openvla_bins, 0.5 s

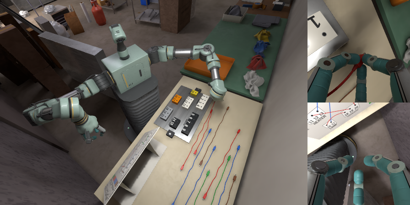R -287 160 700, 10 59 80, -99 0 13, 23, tips 0 -20 147, 17 9 146, -17 9 146. L 484 -47 1044, 41 10 91, 41 -91 -9, 9, tips 0 15 147, 11 0 143, -11 0 143. Base. Camera 947, -10 -59 -80

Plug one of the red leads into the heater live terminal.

128 128 128 128 128 128 41 128 128 128 128 128 128 128 128 128 107 123 121 100 113 142 0 128 128 128 128 128 128 128 128 128 128 128 128
